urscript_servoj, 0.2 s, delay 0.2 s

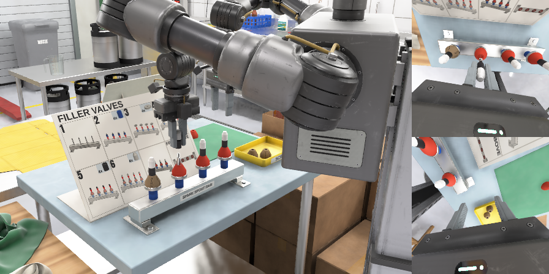R joints 118 43 -117 132 -71 10 121, 411 -282 210, 0 0 -100, 82 -57 0, 62. L joints 108 -3 -106 101 -70 15 161, 444 -22 193, 0 0 -100, -55 -84 0, 17. Torso joints 806. Base. Camera -2 928 615, 34 -87 -36, -93 -36 0
servoj([2.0521, 0.7498, -2.0349, 2.3031, -1.2448, 0.1746, 2.1070]) # right
rq_move(111) # right
servoj([1.8843, -0.0578, -1.8476, 1.7603, -1.2198, 0.2534, 2.8107]) # left
rq_move(216) # left
set_torso([0.806])
set_base([0.000, 0.000, 0.0000])

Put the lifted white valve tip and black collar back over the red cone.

servoj([2.0570, 0.7815, -2.0426, 2.3037, -1.2598, 0.1735, 2.0743]) # right
servoj([1.8518, -0.0678, -1.8553, 1.7466, -1.2221, 0.2251, 2.8795]) # left
rq_move(236) # left
set_base([0.000, 0.000, 0.0002])
